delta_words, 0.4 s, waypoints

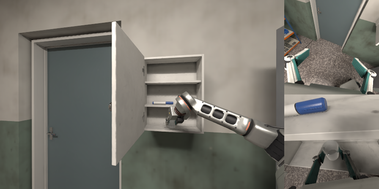R 190 184 749, -4 56 83, 100 0 5, 47. L -464 32 54, -13 62 77, 99 7 10, 144. Camera 1479, 0 0 100, 100 0 0

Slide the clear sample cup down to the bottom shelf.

R down 2 away 2 tipaway 0 close 9 L right 0
